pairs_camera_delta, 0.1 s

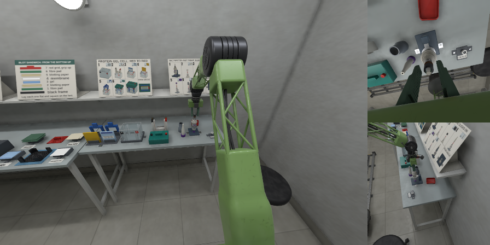R 91 -54 1010, 0 86 52, 99 -5 9, 36. Base. Camera 1447, 0 -86 -52

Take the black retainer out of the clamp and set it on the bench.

position x=+0 y=+0 z=+0 grip=-20 | base forward=+0 left=+0 turn_left=+0.0
